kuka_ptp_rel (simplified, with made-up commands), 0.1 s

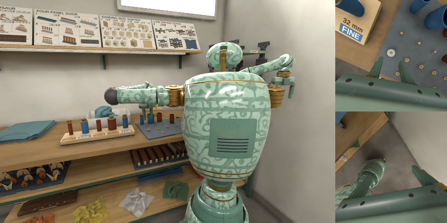R joints 111 -20 63 124 10 140 15, 319 -419 267, 0 0 -100, 0 -100 0, 110. L joints 103 98 -89 130 -126 113 37, 338 431 110, 0 0 -100, 68 -74 0, 43. Torso joints 248. Base. Camera -737 209 445, 96 7 -26, 7 -100 -1

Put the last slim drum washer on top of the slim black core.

L: PTP_REL {A1 -0.92, A2 0.09, A3 -1.40, A4 0.43, A5 0.01, A6 -2.67, A7 1.68}
